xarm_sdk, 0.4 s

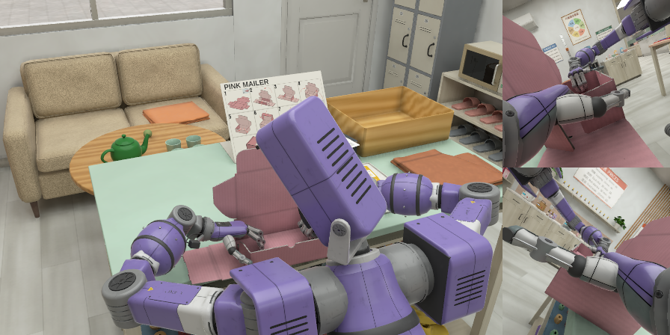R 473 -100 834, 3 47 -88, 6 88 47, 14, tips 122 1 31, 19 30 94, 3 29 97, -10 34 97. L 492 68 823, -22 -41 -89, -4 91 -41, 34, tips 102 -34 83, 21 -80 126, 1 -86 124, -14 -93 127. Base. Camera -485 450 1679, 81 -32 -48, -37 -93 -1
right.set_servo_cartesian([473.1, -100.2, 833.8, 151.9, 0.2, 176.2])
right.set_gripper_position(120)
right.move_thumb(121.6, 1.1, 31.4)
right.move_index(18.7, 30.2, 93.7)
right.move_middle(3.0, 29.0, 97.0)
right.move_ring(-9.7, 34.3, 96.9)
left.set_servo_cartesian([491.6, 67.5, 822.9, -155.2, -12.4, 177.1])
left.set_gripper_position(301)
left.move_thumb(101.7, -34.2, 82.9)
left.move_index(21.2, -80.5, 125.6)
left.move_middle(1.1, -86.0, 124.0)
left.move_ring(-13.7, -93.0, 127.3)
base.move(0.0, 0.0, 0.0)

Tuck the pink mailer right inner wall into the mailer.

right.set_servo_cartesian([474.4, -109.9, 837.3, 152.2, -0.2, 175.7])
right.set_gripper_position(123)
right.move_thumb(121.6, 0.8, 31.3)
right.move_index(19.9, 31.2, 95.2)
right.move_middle(2.9, 27.9, 95.0)
right.move_ring(-9.4, 34.1, 96.4)
left.set_servo_cartesian([491.7, 70.1, 805.7, -157.4, -14.9, 177.9])
left.set_gripper_position(169)
left.move_thumb(101.7, -34.3, 82.7)
left.move_index(21.3, -80.8, 125.5)
left.move_middle(0.1, -73.8, 123.4)
left.move_ring(-13.8, -84.3, 128.5)
base.move(0.0, 0.1, 0.0)
